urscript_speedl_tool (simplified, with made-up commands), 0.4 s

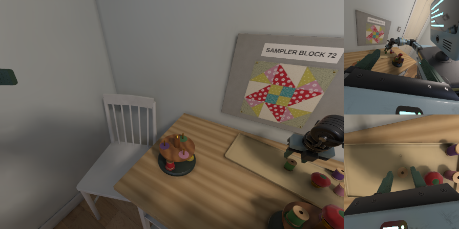R 490 464 392, 16 93 33, 90 0 -44, 48. L -217 60 133, 98 7 16, 17 -12 -98, 110. Base. Camera 1337, 0 55 83, 100 0 0

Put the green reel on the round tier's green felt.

right: speedl(in_tool([-0.030, 0.000, 0.075, 0.01, 0.02, 0.01]), a=5)
right: rq_move(144)
left: speedl(in_tool([0.000, 0.000, 0.000, 0.00, 0.00, 0.00]), a=5)
left: rq_move(0)
set_base([0.000, 0.000, 0.000])
